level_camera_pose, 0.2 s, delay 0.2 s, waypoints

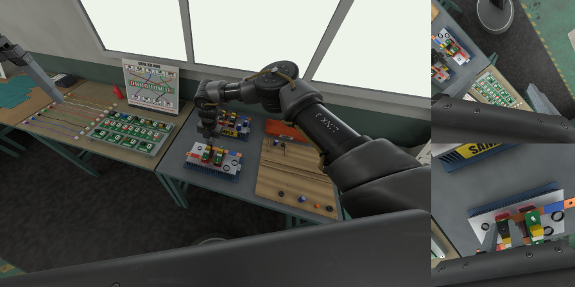R -26 588 464, 0 100 0, 92 0 -39, 24. L -366 170 227, 0 100 0, -94 0 -35, 110. Base. Camera 1531, 0 79 61, 100 0 0
R493647366500600500592500461024 L409542307500600500406500465110 B500500500

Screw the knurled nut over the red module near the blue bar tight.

R494647366500600500559500419034 L408542307
